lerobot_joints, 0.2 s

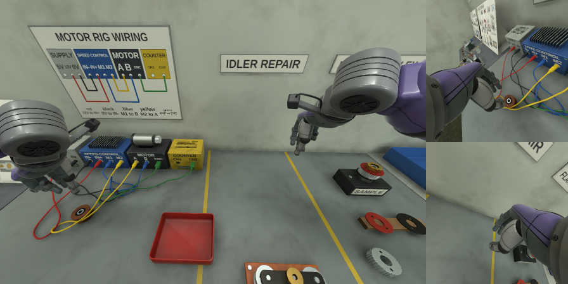R joints 152 75 -110 130 -113 90 -97, 456 -309 193, 0 0 -100, 87 -50 0, 26, tips 15 26 124, 23 67 125, 6 67 125, -10 40 66. L joints 145 58 -118 121 69 -101 127, 472 308 133, 0 0 -100, -38 -93 0, 26, tips 15 -26 124, 24 -67 125, 6 -67 125, -10 -40 66. Torso joints 400. Base. Camera 182 -16 445, 79 -15 -59, -18 -98 0
{"right_j1.pos": 152.0, "right_j2.pos": 74.6, "right_j3.pos": -110.4, "right_j4.pos": 130.2, "right_j5.pos": -112.6, "right_j6.pos": 89.7, "right_j7.pos": -96.7, "right_grip.pos": 27, "right_thumb_x.pos": 15.1, "right_thumb_y.pos": 25.7, "right_thumb_z.pos": 124.3, "right_index_x.pos": 23.3, "right_index_y.pos": 66.9, "right_index_z.pos": 124.8, "right_middle_x.pos": 6.1, "right_middle_y.pos": 67.2, "right_middle_z.pos": 125.2, "right_ring_x.pos": -10.0, "right_ring_y.pos": 40.3, "right_ring_z.pos": 66.2, "left_j1.pos": 144.9, "left_j2.pos": 57.9, "left_j3.pos": -118.4, "left_j4.pos": 120.9, "left_j5.pos": 69.2, "left_j6.pos": -100.8, "left_j7.pos": 126.7, "left_grip.pos": 27, "left_thumb_x.pos": 15.2, "left_thumb_y.pos": -26.3, "left_thumb_z.pos": 124.2, "left_index_x.pos": 24.0, "left_index_y.pos": -67.2, "left_index_z.pos": 125.4, "left_middle_x.pos": 6.1, "left_middle_y.pos": -67.2, "left_middle_z.pos": 125.2, "left_ring_x.pos": -9.9, "left_ring_y.pos": -40.3, "left_ring_z.pos": 66.0, "t1.pos": 399.8, "forward.pos": 0.0, "left.pos": 0.0, "turn_left.pos": 0.0}

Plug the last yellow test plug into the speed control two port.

{"done": true}
